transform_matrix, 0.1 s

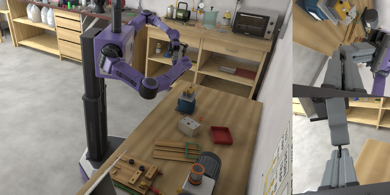R 436 101 272, -24 87 -42, 96 26 0, 5. L 431 137 285, 18 -80 -58, 15 -56 81, 8. Base. Camera 451 -1417 934, -11 84 -53, 98 17 6
right matrix: -0.109 0.965 -0.240 0.436 0.408 0.263 0.874 0.101 0.907 -0.002 -0.422 0.272; gripper: 0.005
left matrix: 0.972 0.150 0.179 0.431 0.233 -0.560 -0.795 0.137 -0.019 0.815 -0.579 0.285; gripper: 0.008
base: 0.000 0.000 0.000

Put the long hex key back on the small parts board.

right matrix: -0.108 0.966 -0.236 0.436 0.407 0.260 0.876 0.101 0.907 -0.002 -0.421 0.272; gripper: 0.001
left matrix: 0.971 0.149 0.186 0.431 0.238 -0.557 -0.796 0.137 -0.015 0.817 -0.577 0.285; gripper: 0.000
